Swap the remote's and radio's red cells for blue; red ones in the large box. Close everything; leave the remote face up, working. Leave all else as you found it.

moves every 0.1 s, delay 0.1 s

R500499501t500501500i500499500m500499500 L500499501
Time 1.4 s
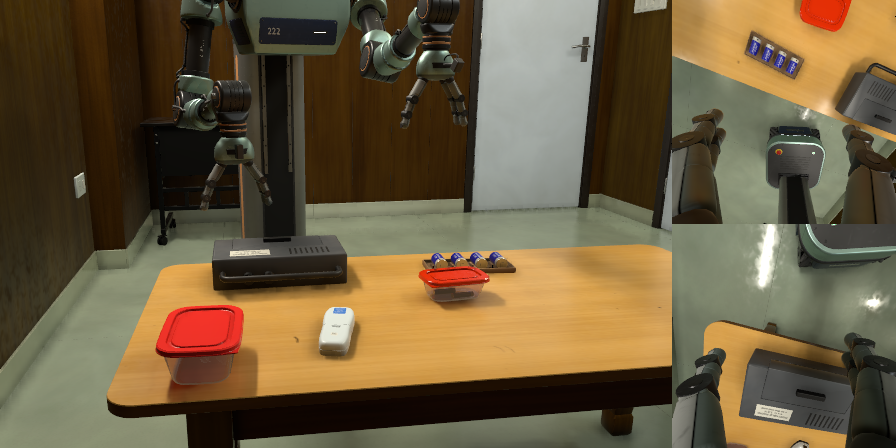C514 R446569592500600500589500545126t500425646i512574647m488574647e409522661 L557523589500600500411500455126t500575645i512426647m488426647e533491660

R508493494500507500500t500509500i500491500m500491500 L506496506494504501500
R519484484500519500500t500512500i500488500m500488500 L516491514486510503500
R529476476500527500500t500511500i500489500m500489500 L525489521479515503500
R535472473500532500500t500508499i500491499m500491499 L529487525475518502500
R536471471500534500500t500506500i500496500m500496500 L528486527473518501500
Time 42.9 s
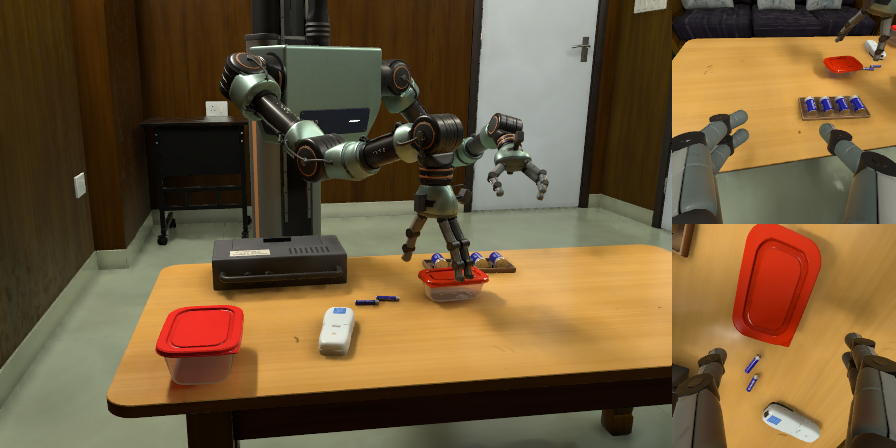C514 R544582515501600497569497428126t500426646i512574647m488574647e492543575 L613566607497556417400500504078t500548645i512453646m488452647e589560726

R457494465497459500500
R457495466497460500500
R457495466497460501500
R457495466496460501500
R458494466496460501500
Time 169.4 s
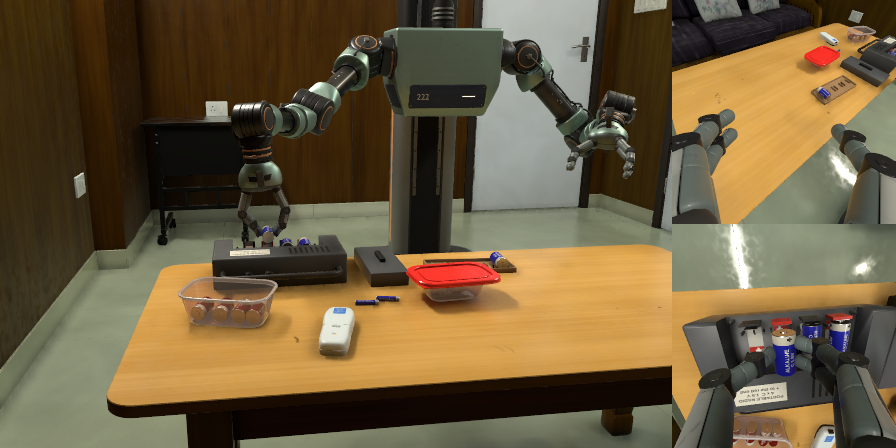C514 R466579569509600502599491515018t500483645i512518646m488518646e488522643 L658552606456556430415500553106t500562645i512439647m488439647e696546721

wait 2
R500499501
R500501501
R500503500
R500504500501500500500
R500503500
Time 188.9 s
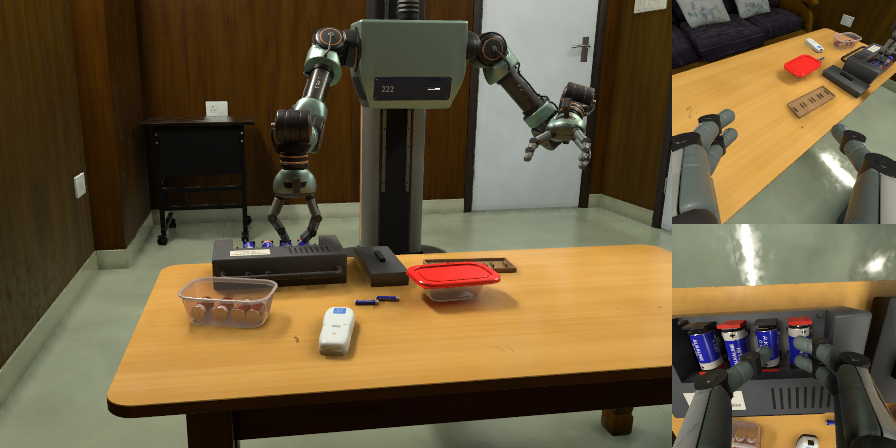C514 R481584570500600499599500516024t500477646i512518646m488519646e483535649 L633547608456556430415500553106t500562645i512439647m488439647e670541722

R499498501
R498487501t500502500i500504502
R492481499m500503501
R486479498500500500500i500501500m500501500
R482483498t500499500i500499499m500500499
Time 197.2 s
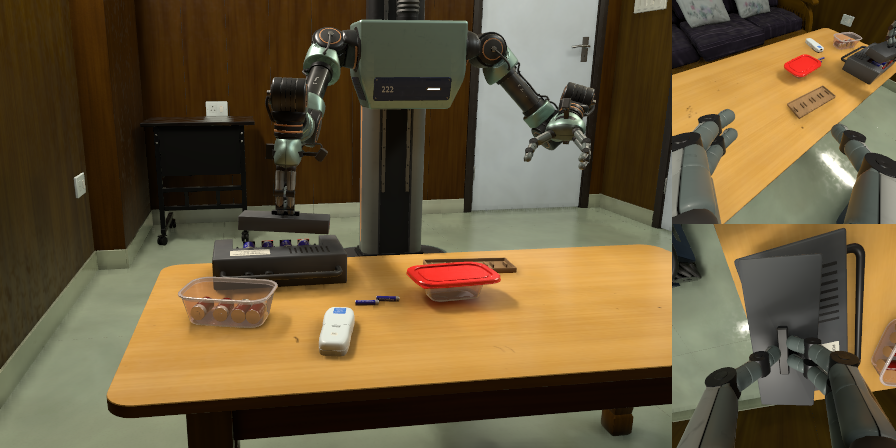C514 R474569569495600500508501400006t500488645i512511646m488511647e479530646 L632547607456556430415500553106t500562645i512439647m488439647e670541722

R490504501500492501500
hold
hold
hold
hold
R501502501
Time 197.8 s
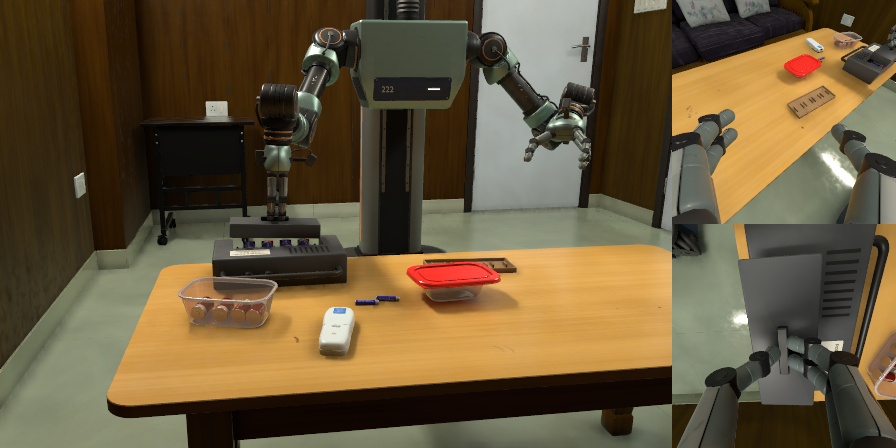C514 R471571569494600500515501401006t500488645i512511646m488511647e478530646 L632547607456556430415500553106t500562645i512439647m488439647e670541722

R501505501
R501509501
R500510501
R502507501
R504502501499500499500
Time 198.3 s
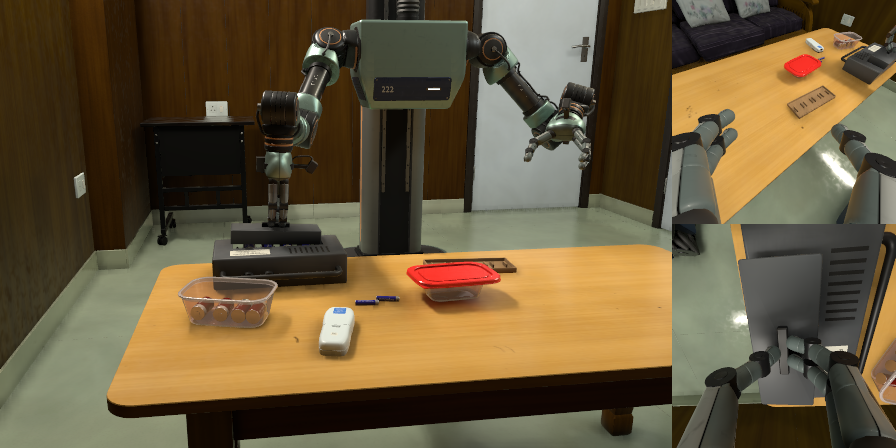C514 R472575569494600500515501401006t500488645i512511646m488511647e479532647 L632547607456556430415500553106t500562645i512439647m488439647e670541722

R503500501499500498500
R500501501500500497500
R499503500
R499503500500500498500
R499502500500500498500
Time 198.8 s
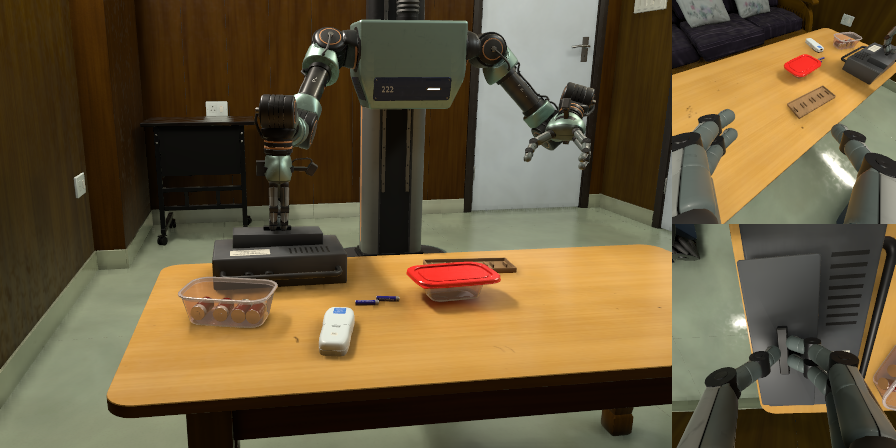C514 R472576569498600500515500401006t500488645i512511646m488511647e478532647 L632547607456556430415500553106t500562645i512439647m488439647e670541722

R499502501500500498500
R499504499
R500506498500500499500
R501505498
R500504500
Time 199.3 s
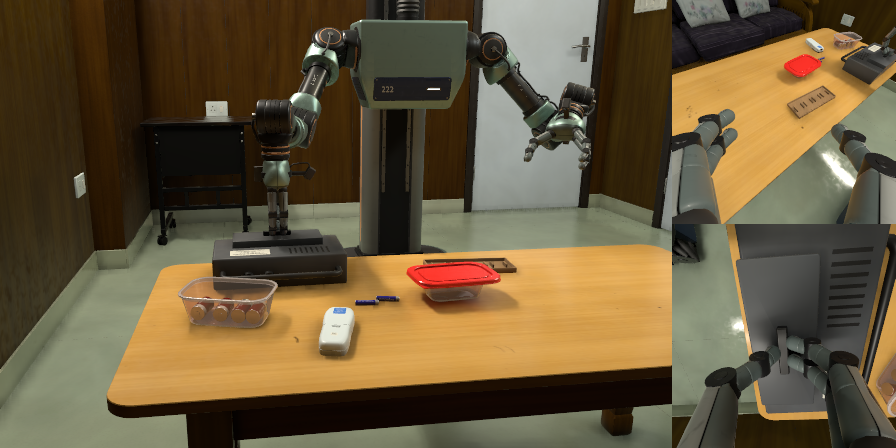C514 R472579568500600500515500401006t500488645i512511646m488511647e478531647 L632547607456556430415500553106t500562645i512439647m488439647e670541722

R500505501
R500506501
hold
hold
hold
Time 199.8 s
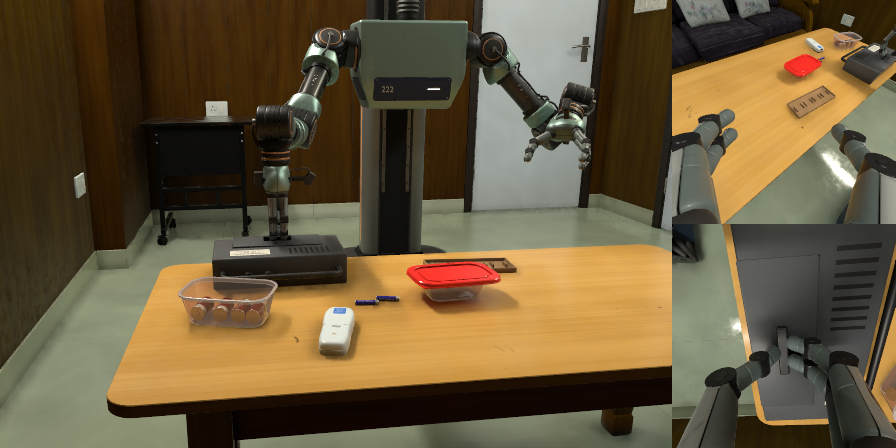C514 R472581569500600500515500401006t500488645i512511646m488511647e478531647 L632547607456556430415500553106t500562645i512439647m488439647e670541722

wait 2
R500501500
R500504500
R500506501
R500507501
R500510501
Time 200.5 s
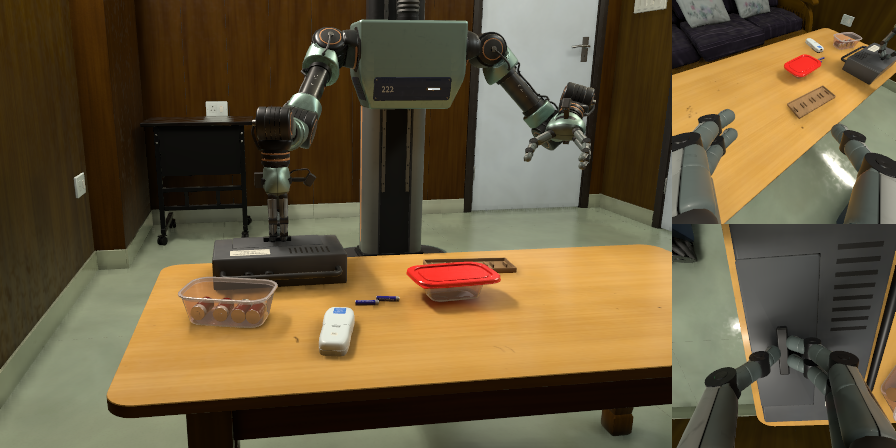C514 R472582569500600500515500401006t500488645i512511646m488511647e478531647 L632547608456556430415500553106t500562645i512439647m488439647e670541722

R500512501
R500512501
hold
R500508501
R500504501
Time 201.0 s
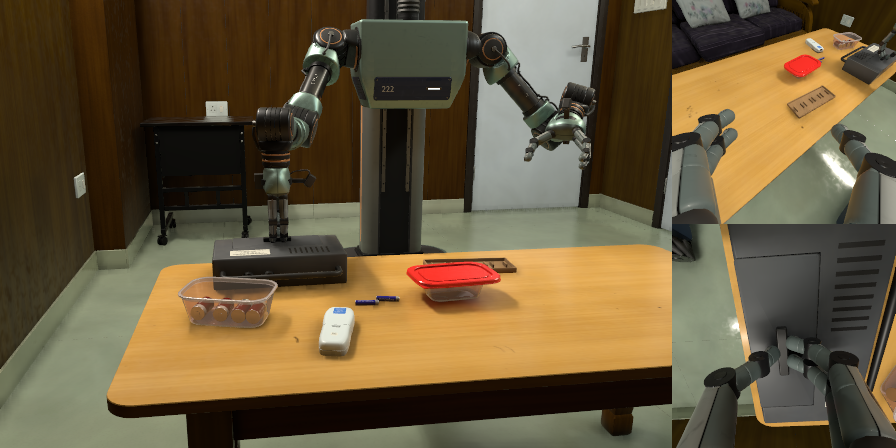C514 R472582568500600500515500401006t500487645i512510646m488510646e478531647 L633547608456556430415500553106t500562645i512439647m488439647e670541722

R500500501
R500498501
R500498501
R500498501
hold
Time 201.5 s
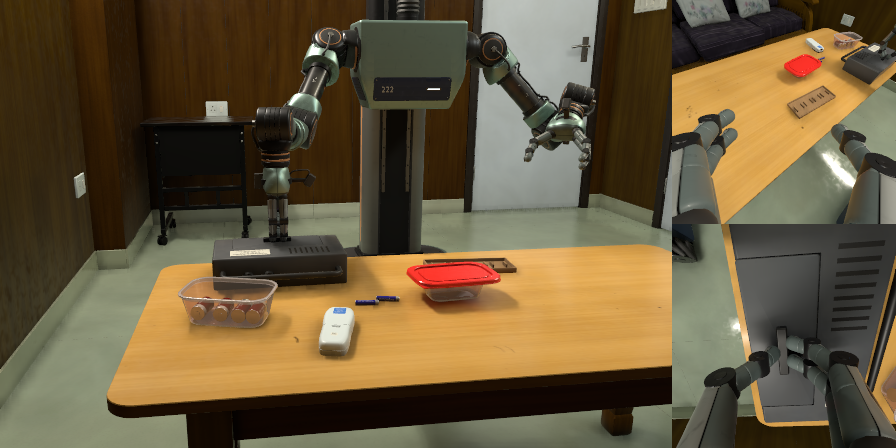C514 R472582568500600500515500401006t500488645i512510646m488511647e478532647 L632547607456556430415500553106t500562645i512439647m488439647e670541722

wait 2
R500498501t500516493i500488495m500487495
R500497501t500505498i500496498m500495498
Rt500499500i500501500m500501500
Rt500498500i500502500m500502500
Rt500497500i500503500m500503500
R500497501t500496500i500504500m500504500
R501490500500499500500t500488500i500512500m500512500
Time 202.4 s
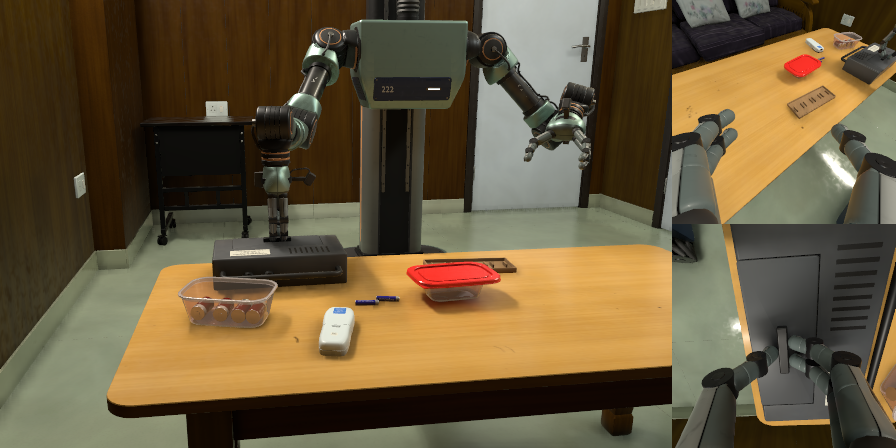C514 R472581569500600500515500401013t500484645i512514647m488514647e478532647 L632547607456556430415500553106t500562645i512439647m488439647e670541722

R504483499500496500500t500480500i500520500m500520500
R513484496500483500500t500479500i500522500m500522499
R522492493500470500500
R527496491500463500500
R528497490500462500500m500504500
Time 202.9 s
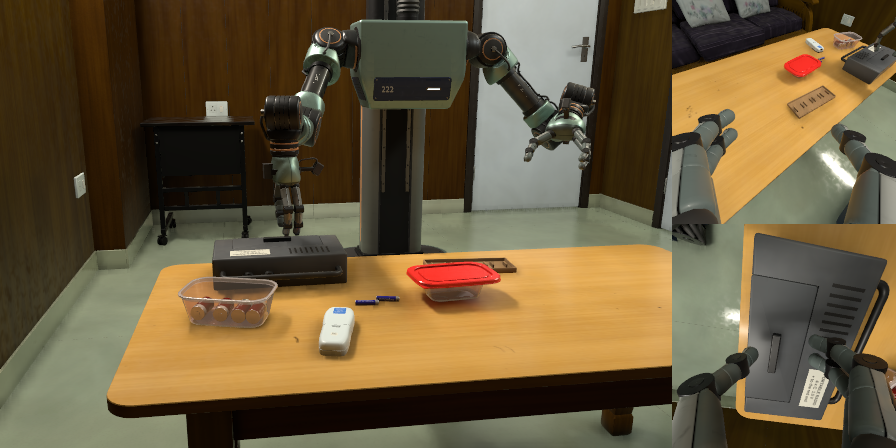C514 R480576566500600500549500413059t500461645i512537647m488537646e483529644 L632547607456556430415500553106t500562645i512439647m488439647e670541722

R528498491500462500500i500502500
R528498491500461500500
R529498490500460500500
R528497490499462500500
R528497490499462500500
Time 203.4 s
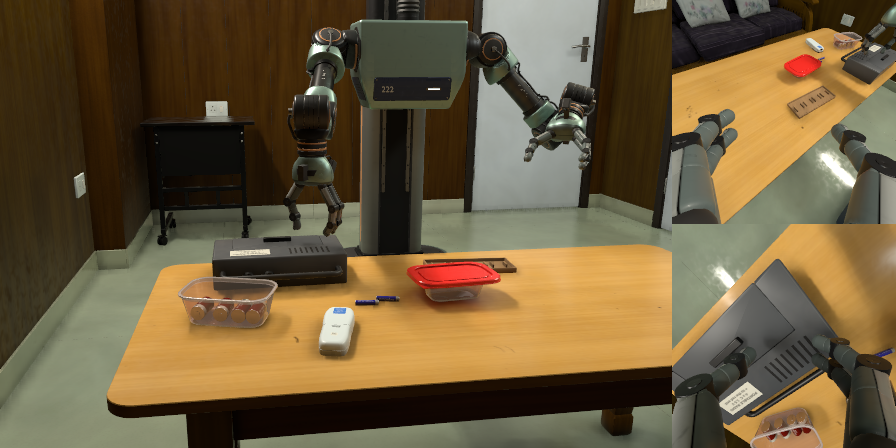C514 R494575560500600500593500463062t500460645i512539647m488539647e493525639 L632547607456556430415500553106t500562645i512439647m488439647e670541722

R527498491500464500500
R517498494500476500500
R506498499
R500499501
hold
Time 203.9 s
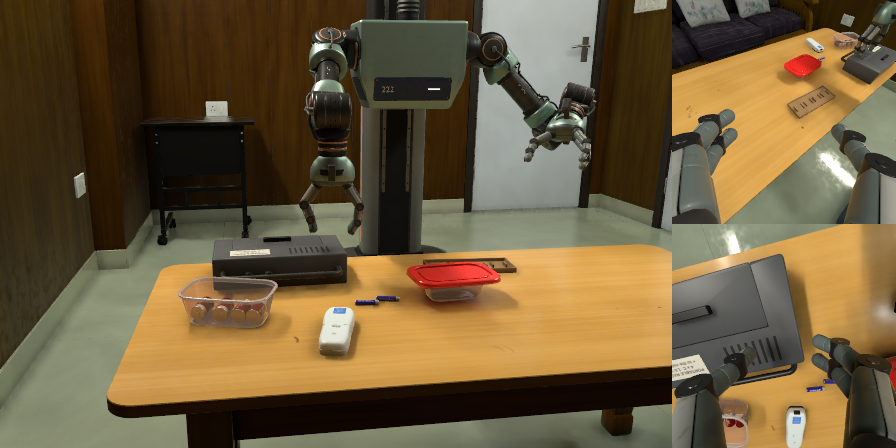C514 R501575558500600500600500497062t500460645i512539647m488539647e498521637 L632547607456556430415500553106t500562645i512439647m488439647e670541722

hold
B506500499
B515501498
B527501497
B538501496
B549501494
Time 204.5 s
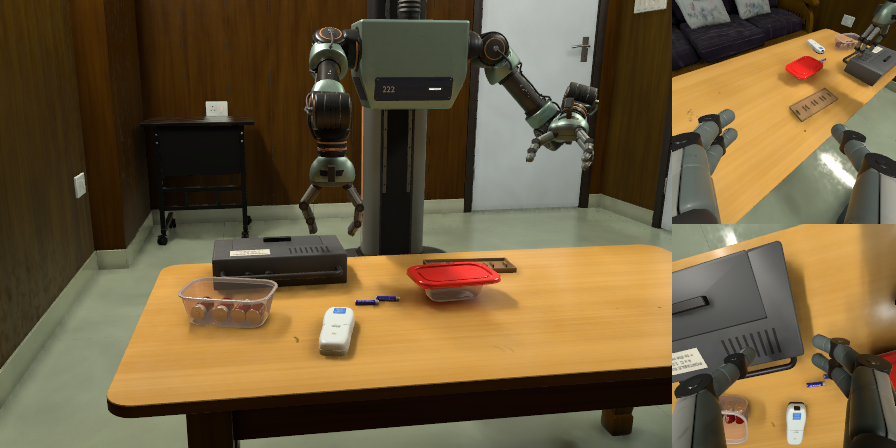C514 R502575551500600500600500496062t500460645i512539647m488539647e499521628 L633547600456556430415500553106t500562645i512439647m488439647e672541712

B557502493
B563502492
B567502492
B569502491
B571502491
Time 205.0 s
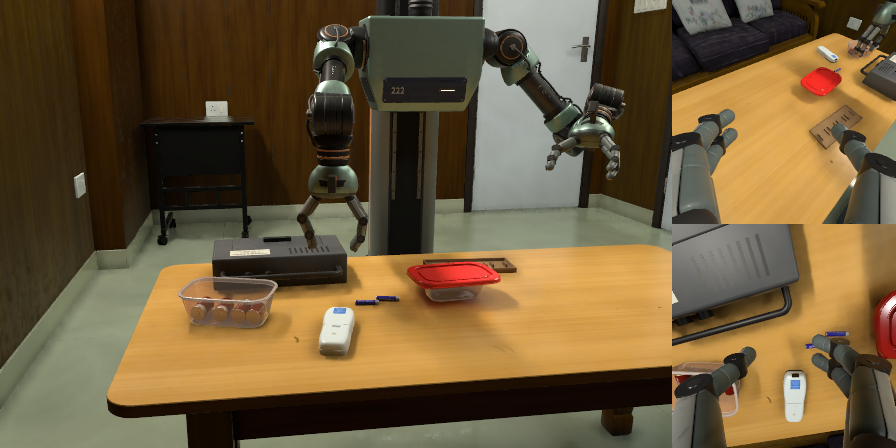C514 R502575522500600500600500494062t500460645i512539647m488539647e501521598 L635547567454556431417500556106t500562645i512439647m488439647e676541677

B569502491
B567502492
B561502493
B555502494
B546502494
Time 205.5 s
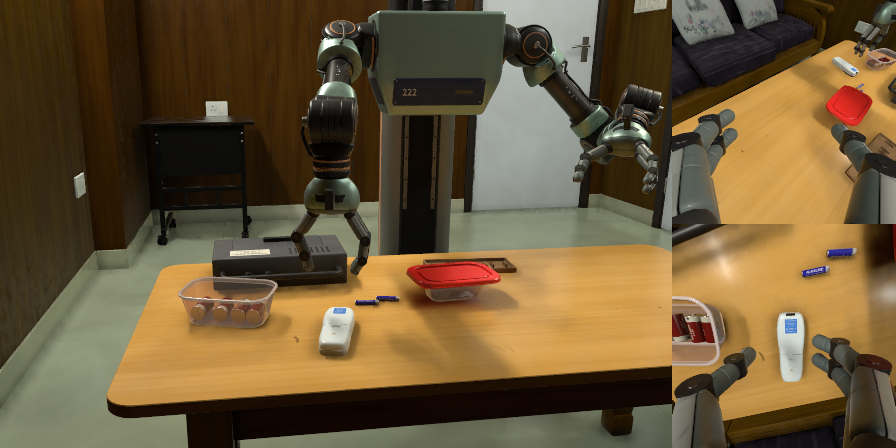C514 R502575490500600500600500491062t500460645i512539647m488539647e503521567 L635547531452556433419500558106t500562645i512439647m488439647e681541641

B536502495
B526501497
B514500499
hold
hold
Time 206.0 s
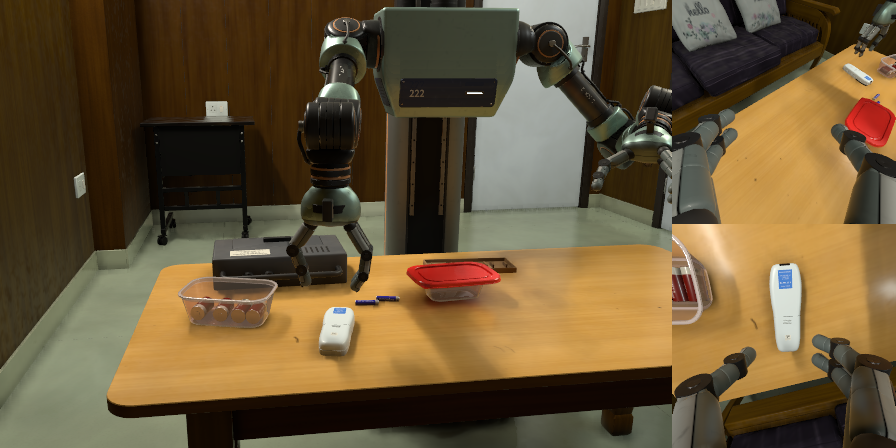C514 R501575476500600500599500490062t500460645i512539647m488539647e503521556 L635547516451556433419500559106t500562645i512439647m488439647e682540629

hold
hold
hold
hold
hold
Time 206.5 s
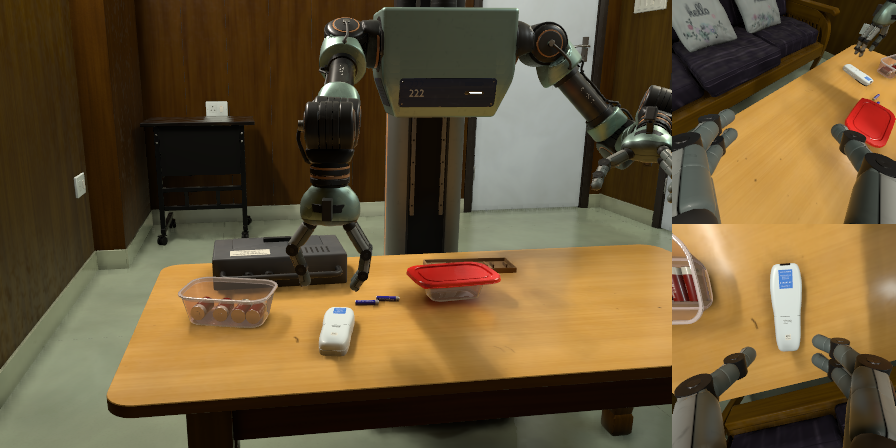C514 R501575476500600500599500490062t500460645i512539647m488539647e504521556 L635547517451556433419500559106t500562645i512439647m488439647e682541629

R500500501
R500505501e500504499 L500504501e499507499
R500512501e500512499 L500512501e498515499
R500519501e500519499 L500520501e498522499
R500521501e500520499 L500521500e498523499
R499518501e500519499 L500519501e499521499
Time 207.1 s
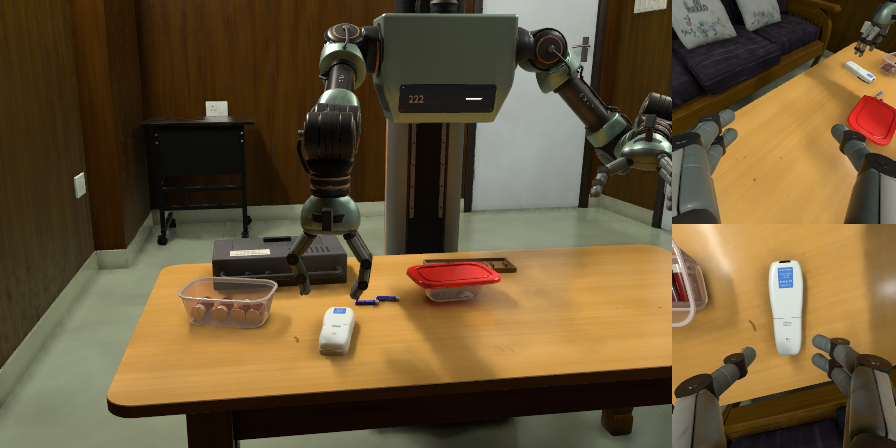C514 R501581476500600500599500490062t500460645i512539647m488539647e504528556 L635553517451556433419500559106t500562645i512439647m488439647e681548629

R499510501e500511499 L500510501e499514498
hold
hold
hold
hold
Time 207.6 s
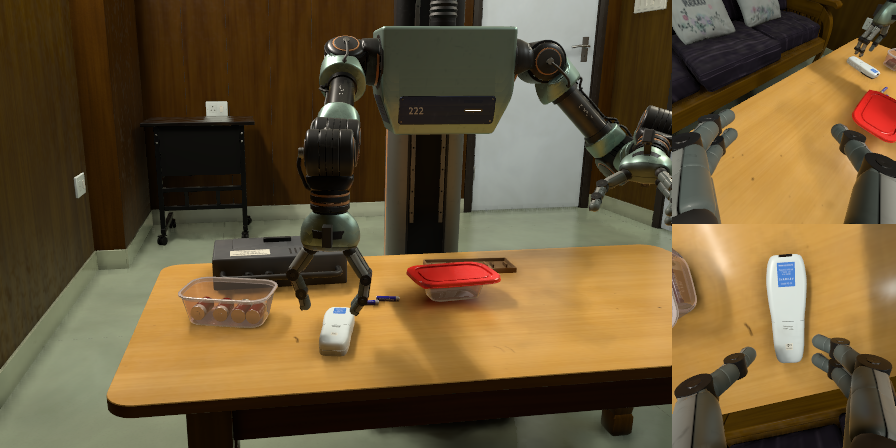C514 R501585476500600500599500490062t500460645i512539647m488539647e503531556 L635557517451556433419500559106t500562645i512439647m488439647e682551629

R503516497
R506530494
R506530496
R502519498
R500508500
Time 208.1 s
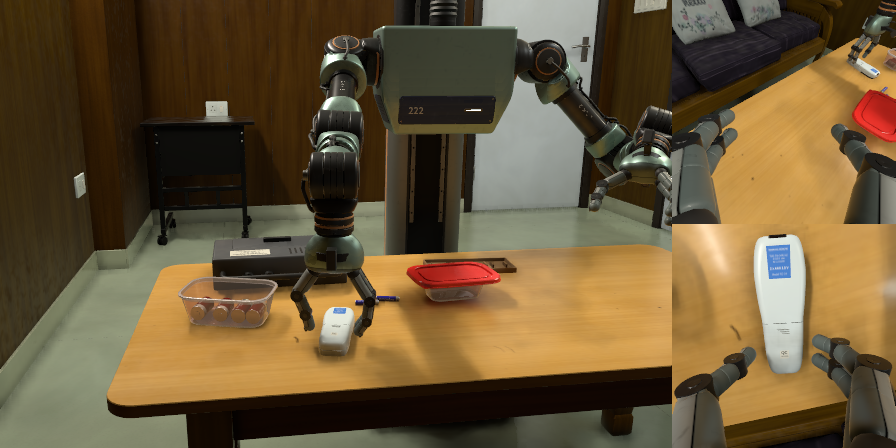C514 R503595475500600501599500490062t500460645i512539647m488539647e505526553 L635557517451556433419500559106t500562645i512439647m488439647e682551629

R499502501
hold
hold
R500499501t500504500i500496500m500496500
Rt500505500i500495500m500495500
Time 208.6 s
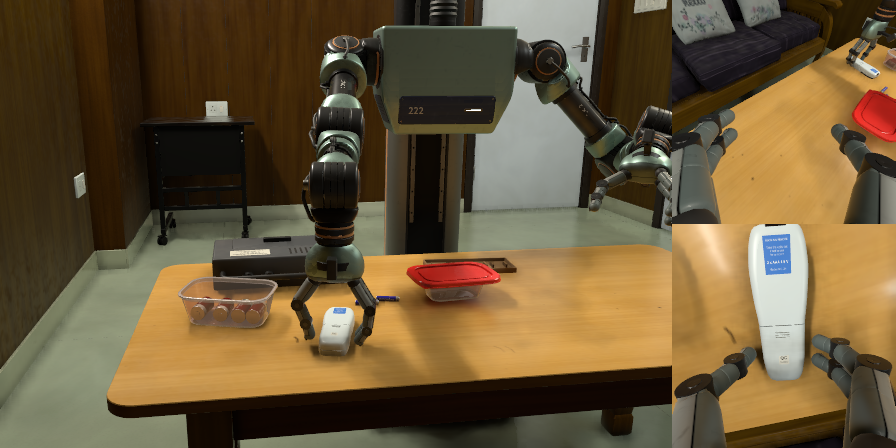C514 R503597474500600500599500490061t500461645i512538647m488539647e505526553 L635557517451556433419500559106t500562645i512439647m488439647e682551629

Rt500505500i500495500m500495500
Rt500505500i500495500m500495500
Rt500505500i500495500m500495500
Rt500505500i500495500m500495500
Rt500505500i500494500m500495500
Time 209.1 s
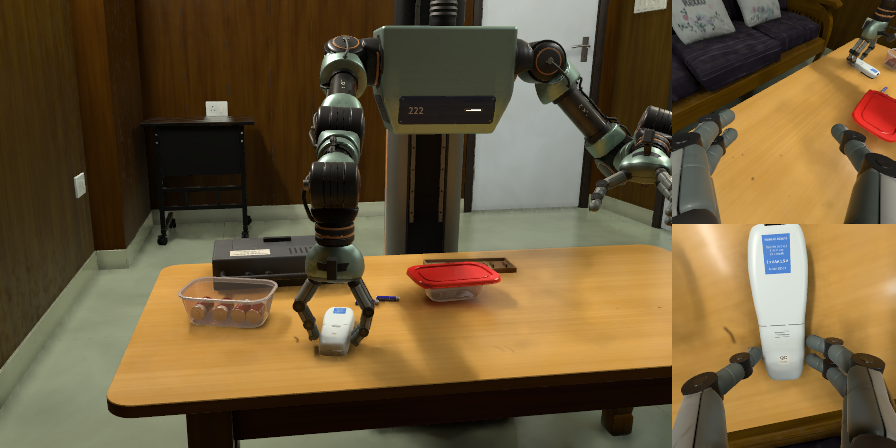C514 R503597474500600500599500490045t500468645i512531647m488531647e505525553 L635557517451556433419500559106t500562645i512439647m488439647e682551629

Rt500499500i500499500m500495500
Rt500504499i500497499m500497499
Rt500511497i500492498m500493498
Rt500518495i500487497m500489497
Rt500519495i500487497m500488497
Ri500486497m500487497
Rm500486497
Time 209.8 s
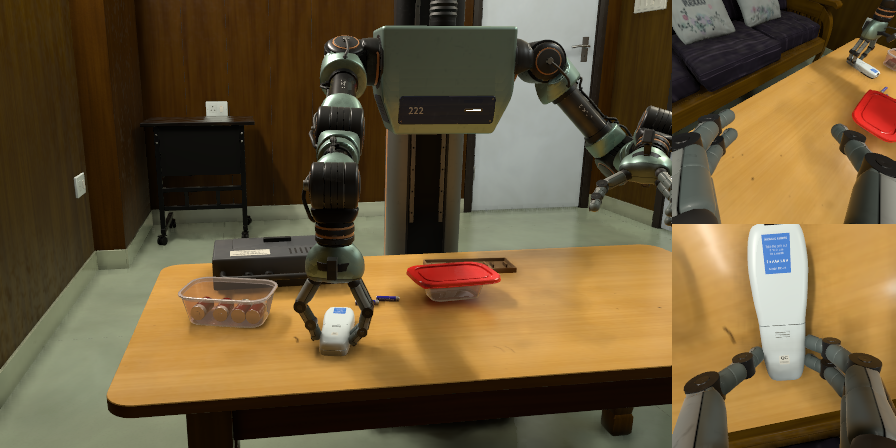C514 R503597474500600500599500490042t500470645i512529647m488529646e505525553 L635557517451556433419500559106t500562645i512439647m488439647e682551629

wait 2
R504493503500503500500 L484511494499507500500t500492500i500508500m500508500
R512488505500508500500 L468523487498514499500t500488500i500511500m500511500
R529490508500521500500 L458529483498518500500i500511500m500511500
R545495512500532500500 L458528484497518500500t500493500i500511500m500511500
R554497515500538500500 L459528485496518501500t500496500i500510500m500510500
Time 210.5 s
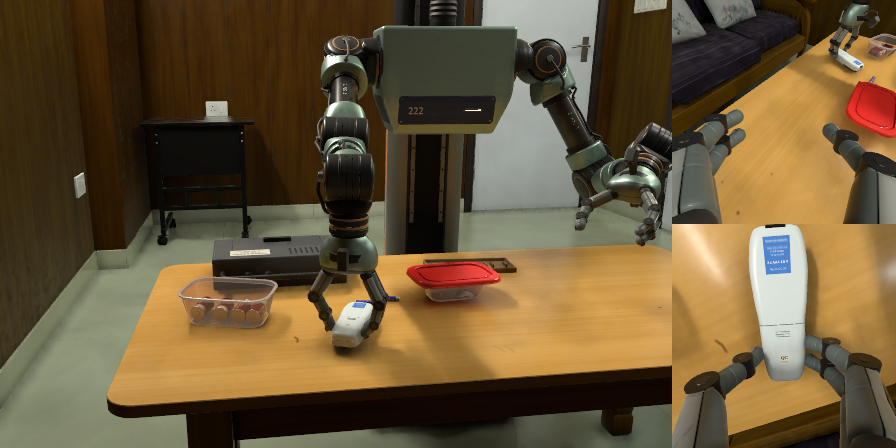C514 R514594477500600500593500464042t500470645i512529647m488529646e511533557 L620568511438554444434502575083t500551645i512450647m488451647e659564618

R555497515500539500500 L460528485495517502500t500496500i500504500m500504500
R556498515500541499500 L459529484494517503500t500494500i500504500m500504500
R554499515500540500500 L459528484493517503500t500500501i500504500m500504500
R554499515501540500500 L458529484493517503500t500489500i500513499m500513499
R548500513501536500500 L460528484492516504500t500497500i500501500m500501500
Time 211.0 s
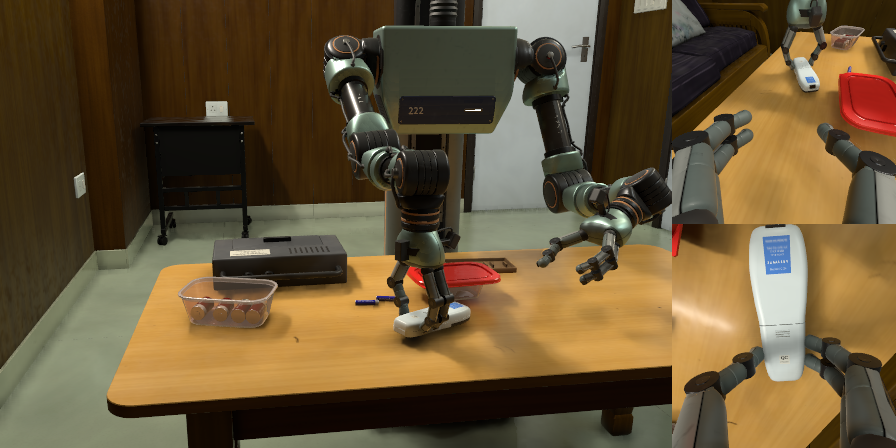C514 R542594484500600500548500412042t500470645i512529647m488529646e527538562 L599583503420545461460508591068t500545646i512460647m488461647e639566605

R530505508500523499500 L461528485491514505500t500491499i500506499m500505499
R513510504 L462527485491513505500t500502500i500495500m500494500
R501508502 L466521488495508503500
L472512491498503501500
L476509493
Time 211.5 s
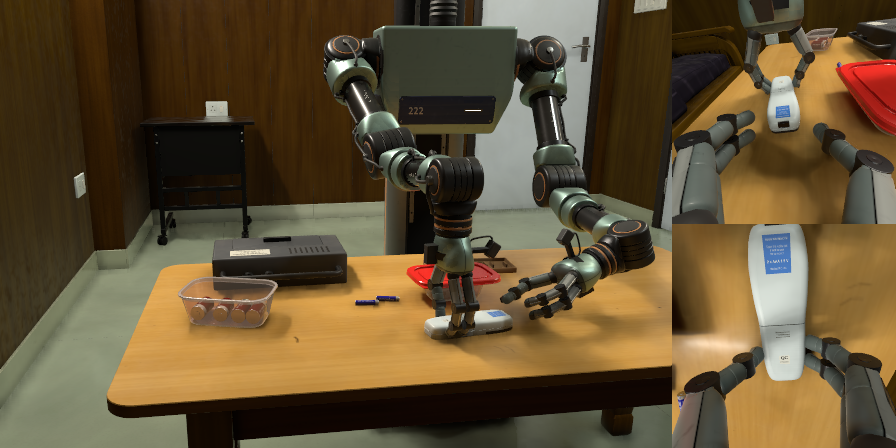C514 R550597486500600500529500404042t500470645i512529647m488529646e531538564 L580595496411535472476516596066t500542646i512459646m488459646e628560591

L478507493
L481507495
L485504496
L492502498
hold
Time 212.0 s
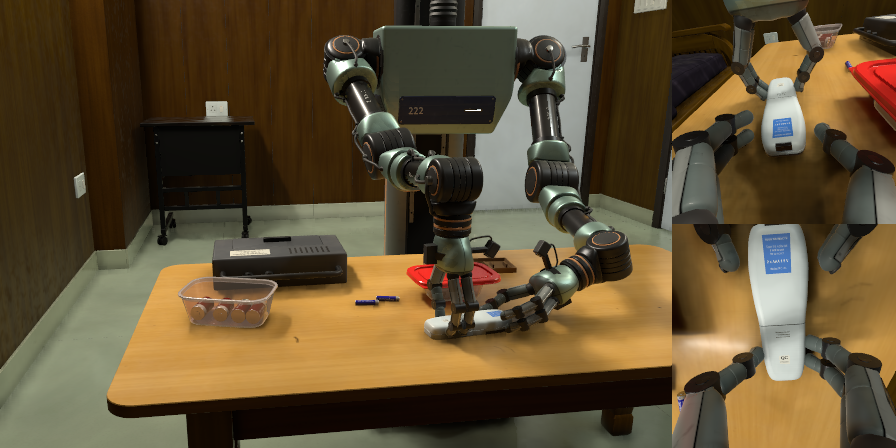C514 R550597486501600500529500404042t500470645i512529647m488529646e531538564 L572598493411536471476517596067t500543646i512459646m488458646e623557587

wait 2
Lt500495500i500505500m500505500
hold
Lt500495500i500505500m500505500
Lt500495500i500505500m500505500
Lt500495500i500505500m500505500
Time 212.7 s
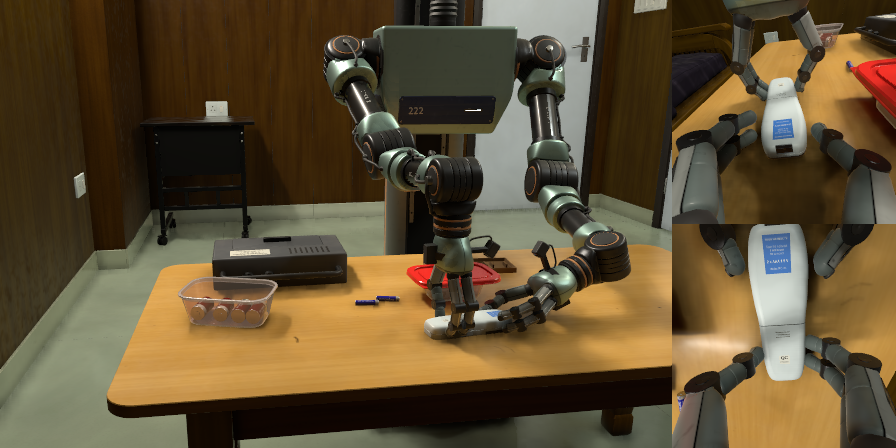C514 R550597486501600500529500404042t500470645i512529647m488529646e531538564 L572598493411536471476516596058t500538646i512463646m488463647e623557587

Lt500495500i500505500m500505500
Lt500495500i500505500m500505500
Lt500495500i500505500m500505500
Lt500499500i500505500m500505500
Li500505500m500499500
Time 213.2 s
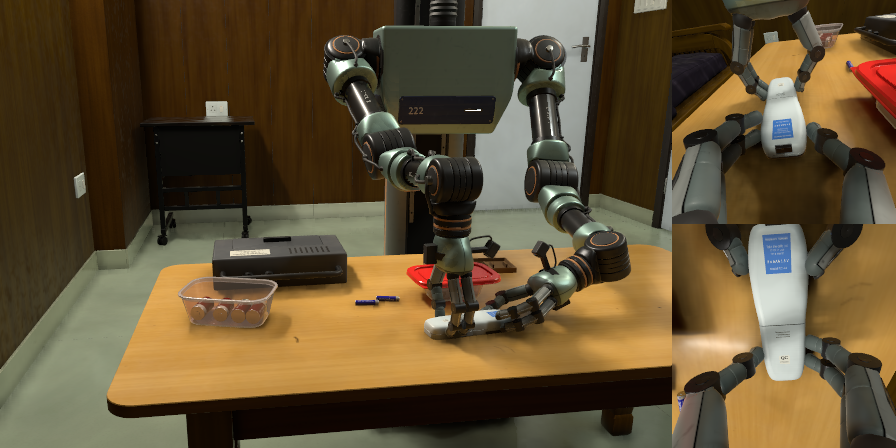C514 R550597486501600500529500404042t500470645i512529647m488529646e531538564 L572598493411536471476516596046t500532646i512470647m488468647e623557587

Li500505500
Li500505500
Li500505500m500501500
Li500505500m500501500
Li500505500
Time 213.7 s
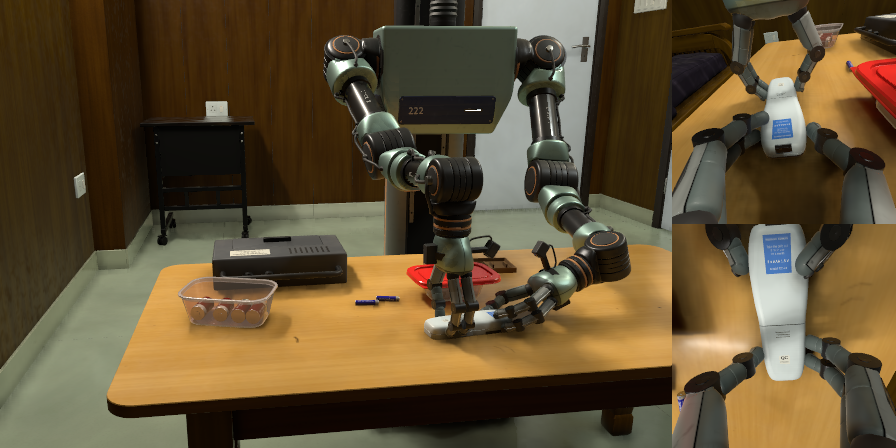C514 R550597486501600500529500404042t500470645i512529647m488529646e531538564 L572598493411536471476516596044t500533646i512477646m488467647e623557587

Li500505500
Li500505500
Li500505500
Li500505500
Li500505500
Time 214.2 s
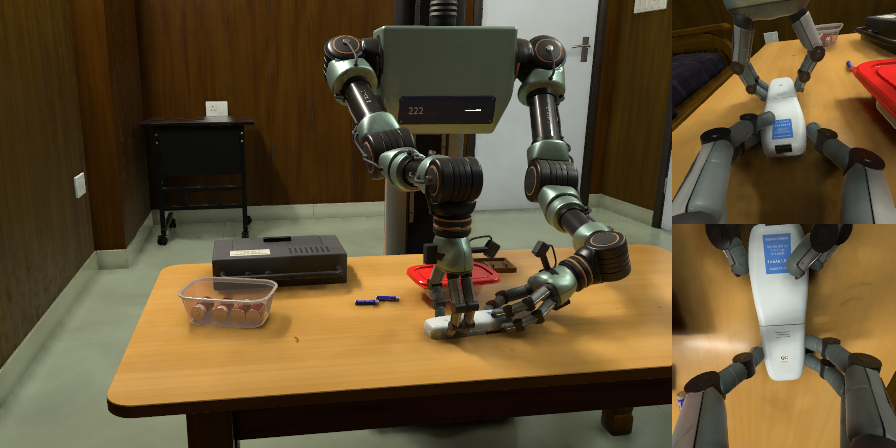C514 R550597486501600500529500404042t500470645i512529647m488529646e531538564 L572598493411536471476517596040t500533646i512483647m488467647e623557587

Li500506500
Li500506500
Li500506500
Li500507499
Li500508499
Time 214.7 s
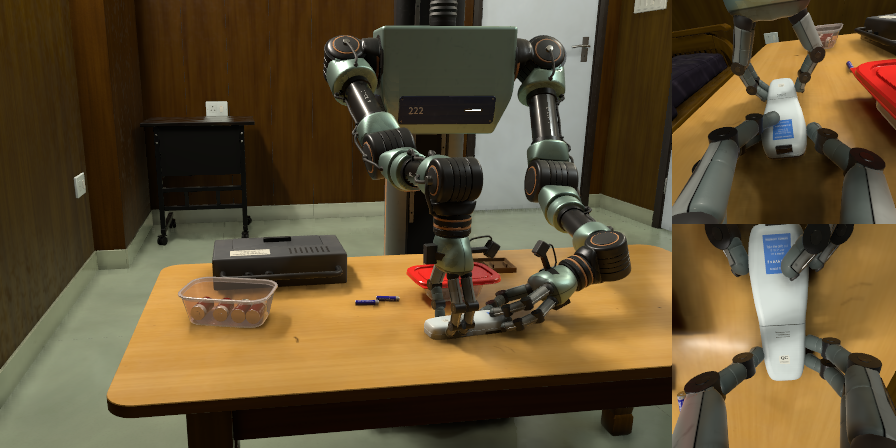C514 R550597486501600500529500404042t500470645i512529647m488529646e531538564 L572598493411536471476517596038t500533646i512488648m488467647e623557587

Lt500495499i500506498m500504500
Lt500484496i500512494m500512498
Lt500474491i500518490m500519495
Lt500472490i500519490m500521494
Lt500472490i500513494m500524493
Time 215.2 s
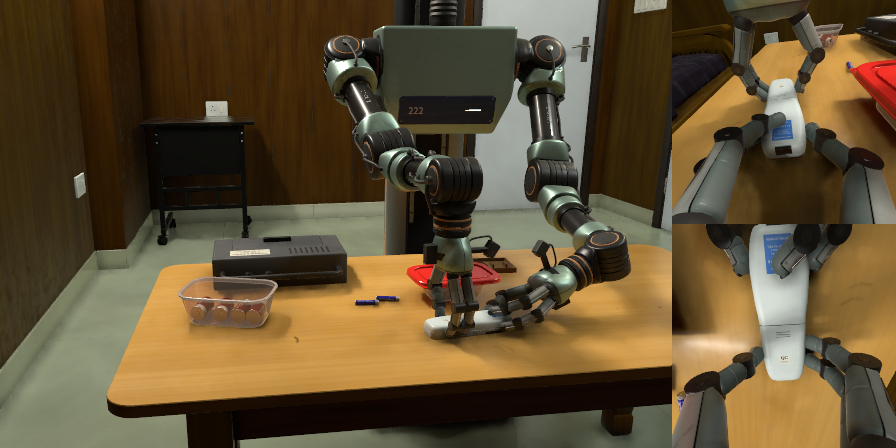C514 R550597486501600500529500404042t500470645i512530647m488529646e531538564 L572597493411535471476517596029t500529645i512499643m488468647e623557587

Li500506498m500526492
Li500503500m500527492
Li500502500
R498498500i500485496
R495498499 Li500501500
R491498498
R489498497
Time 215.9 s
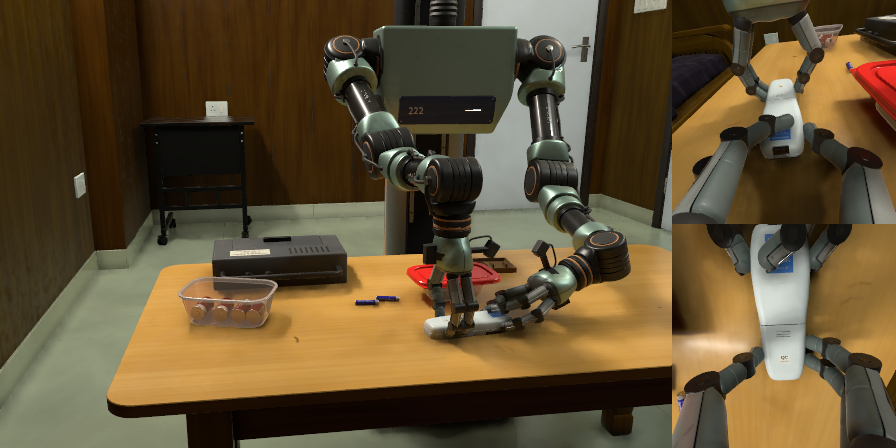C514 R549597486501600500529500404042t500470645i512529647m488529646e530537563 L572597493411535471476517596026t500528645i512502642m488467647e623557587

R492499498 Li500500501m500529491
hold
R498499501
Li500499502m500529490
hold
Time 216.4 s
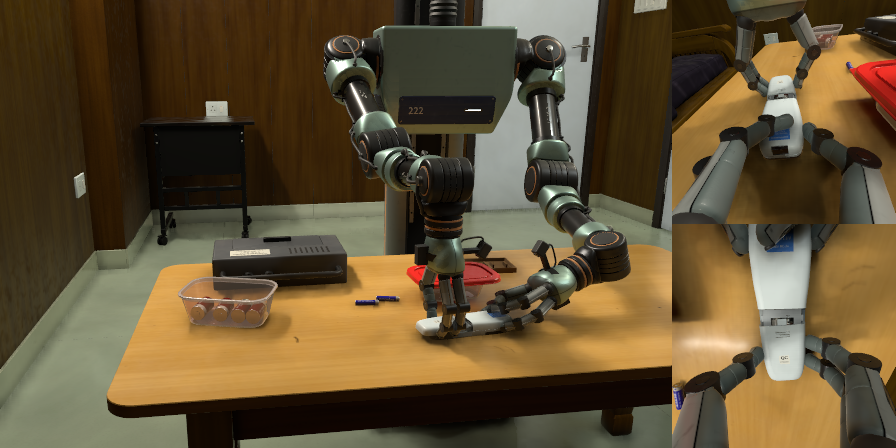C514 R546597485501600500529500404042t500470645i512529647m488529647e529537563 L572597493411535471476517596026t500528645i512502642m488467647e623557587

R500497501
R500491501
R494486499 Li500498502
R482483495
R469486491 Lt500475490i500497503m500530490
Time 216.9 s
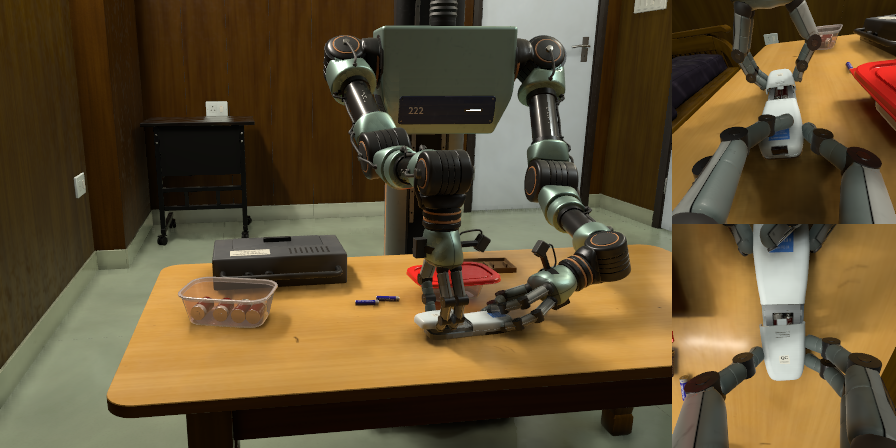C514 R543592484501600500529500404042t500470645i512529647m488529647e527537562 L572597493411535471476517596026t500527645i512502643m488467647e623557587

R460492489
R457502488
R459513488 Li500496503
R469519492
R483518496 Li500495503m500530489
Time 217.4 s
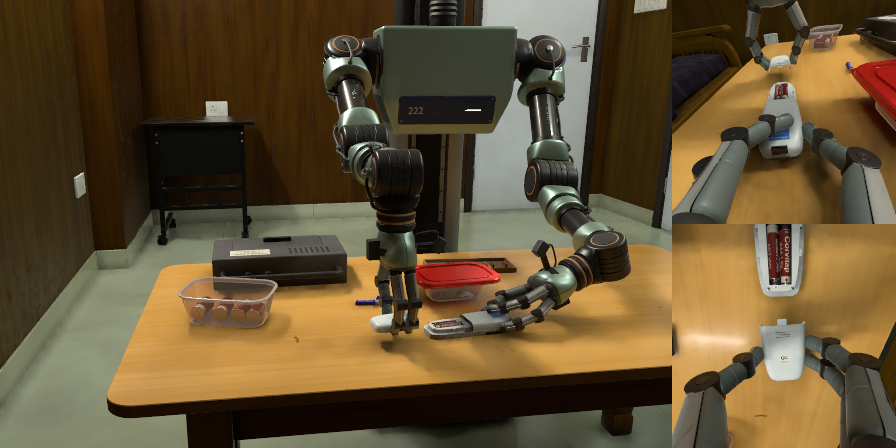C514 R523595478501600501529500404042t500470645i512529647m488529647e516533557 L572597493411535471476517596026t500527645i512502643m488467647e623557587

R495512499
hold
hold
Li500495504m500531489
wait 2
Rt500514496i500488497m500489497
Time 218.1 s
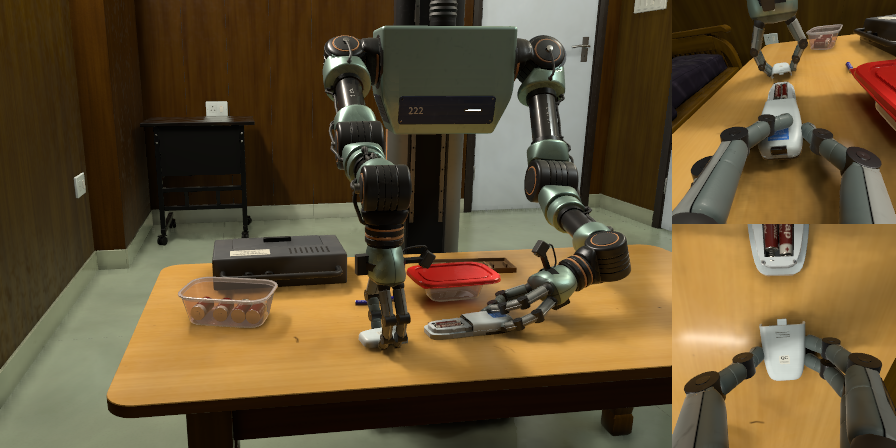C514 R522599478501600500529500404042t500470645i512529647m488529646e515533557 L572597493411535471476517596026t500526644i512501644m488466647e623557587

R500498501t500505499i500495499m500496499
Rt500499500i500501500m500501500
Rt500498500i500502500m500502500
Rt500497500i500503500m500503500
R500497501t500497500i500504500m500504500
R501490501t500492500i500508500m500508500
R502483502500498500500
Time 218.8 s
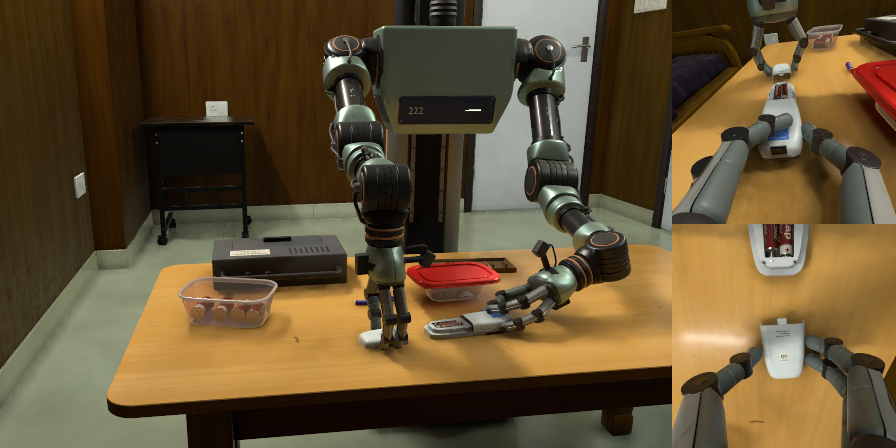C514 R522598478501600500529500404050t500466645i512533647m488533647e515533557 L572597493411535471476517596026t500526644i512501644m488466647e624557587

R507483504500488499500t500495500
R512488507500475498500i500502500
R516494509500467497500
R518497510500463496500
R518497510500463496500 Lm500532488
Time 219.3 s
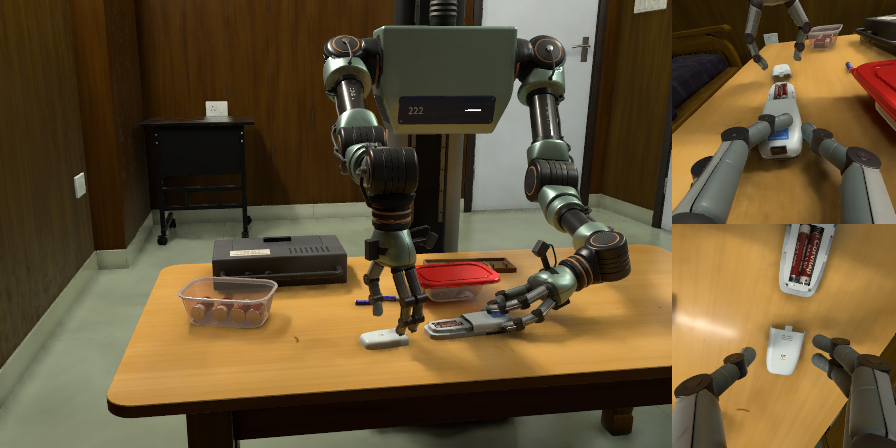C514 R528592481504600501561498421062t500460645i512539647m488539647e518536560 L572597493411535471476517596026t500526644i512501644m488466647e623557587

R518497511499463496500
R519498511498462496500
R519498510498462495500
R519498510498463495500
R519497509497463495500
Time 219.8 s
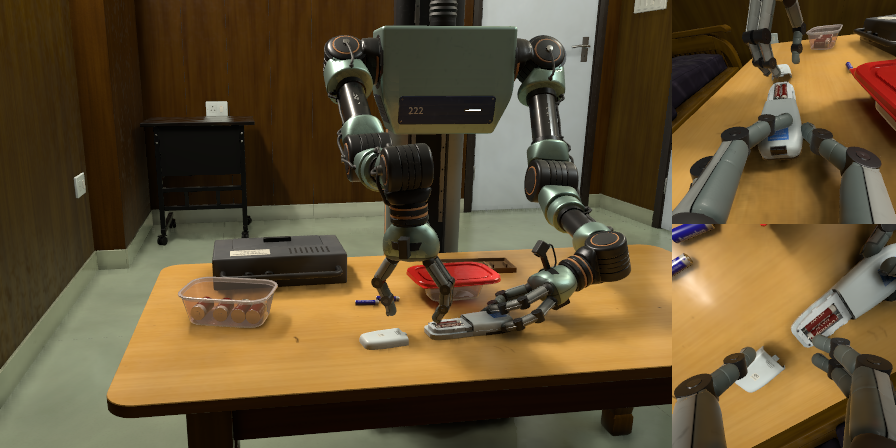C514 R537591486510599503597491476062t500460645i512539647m488539647e521540563 L572597493411535471476517596026t500526644i512501644m488466646e623557587

R519497510496463495500
R516497510496466496500
R511498507498477497500
hold
hold
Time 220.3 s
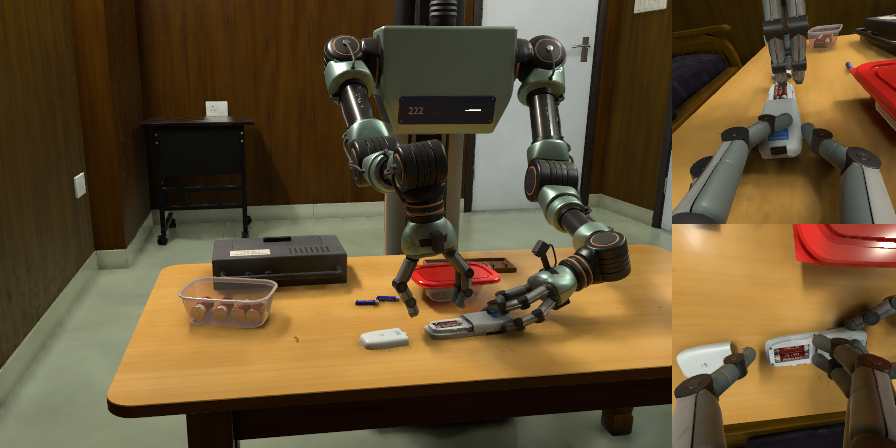C514 R545590489515599505595484528062t500460645i512539647m488539647e524542565 L572597493411535471476517596026t500526644i512501644m488466646e623557587

R499499500500500500500
hold
R500499501
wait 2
R501502501497502508500
R502505501495503515500
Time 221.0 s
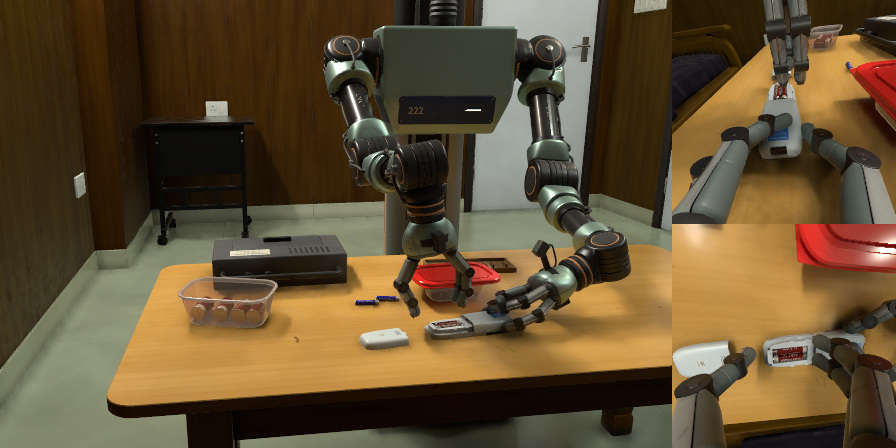C514 R545591489511599503595488528062t500460645i512539647m488539647e525542565 L572597493411535471476517596026t500526644i512501644m488466646e624557587

R503507501496502513500
R501507500
R499507501
R499505501
R497503500
